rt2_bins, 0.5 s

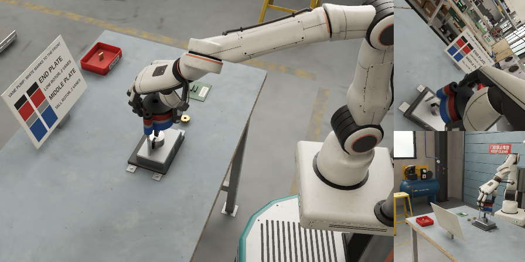R 617 31 166, -6 -19 -98, 96 -27 0, 77, tips 22 17 177, 34 115 178, 9 115 178, -14 61 80, -31 59 73. Base. Camera 479 975 1097, 2 -69 -72, -100 -7 4

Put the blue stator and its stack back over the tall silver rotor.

0 128 127 118 128 128 128 138 128 128 128 128 128 128 128 128 128 128 128 128 128 128 128 128 128 128
